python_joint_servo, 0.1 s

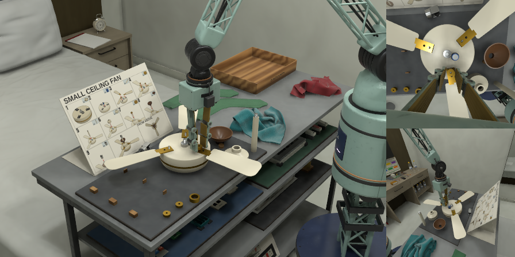R joints -16 38 117 -1 25 65, 681 187 916, 0 -1 -100, -75 -67 0, 33. Torso joints 148. Base. Camera 627 1719 1885, 4 -86 -51, -100 -5 0
arm.servo_j([-0.283, 0.664, 2.036, -0.013, 0.441, 1.137])
arm.gripper.move(0.033)
torso.move(0.148)
base.move(0.000, 0.000, 0.000)

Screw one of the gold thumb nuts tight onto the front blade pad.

arm.servo_j([-0.282, 0.665, 2.031, -0.011, 0.451, 0.795])
